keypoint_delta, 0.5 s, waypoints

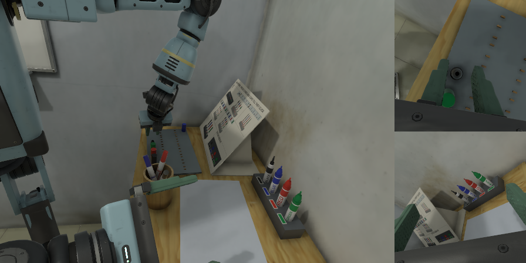R 29 259 196, 85 10 52, 34 65 -68, 110. L -134 427 724, -20 87 46, 92 0 40, 30. Base. Camera 503, 5 49 87, 99 -11 0

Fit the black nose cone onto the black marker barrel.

R500500500 L500550500500500499500500500 B500500500
